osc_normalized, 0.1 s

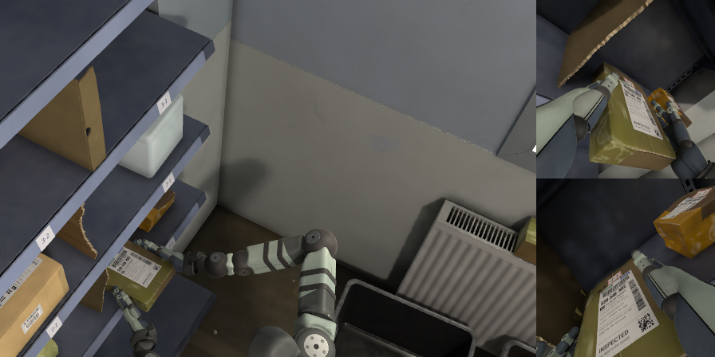R 579 -275 53, 51 86 -8, 84 -51 -15, 26, tips 47 87 62, 23 120 81, 4 131 83, -15 125 79. L 524 -216 54, 8 -100 -3, -98 -9 16, 27, tips 47 -87 62, 23 -121 81, 4 -133 80, -15 -124 79. Camera 2 474 1715, 20 -57 -80, -88 -46 10

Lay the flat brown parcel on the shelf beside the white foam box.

[0.001, 0.003, 0.008, 0.000, 0.000, 0.000, 0.43, 0.000, 0.000, 0.000, 0.000, 0.000, 0.000, 0.000, 0.000, 0.000, 0.000, 0.000, 0.000, 0.001, -0.004, 0.011, 0.000, 0.000, 0.000, 0.38, 0.000, 0.000, 0.000, 0.000, 0.000, 0.000, 0.000, 0.000, 0.000, 0.000, 0.000, 0.000]
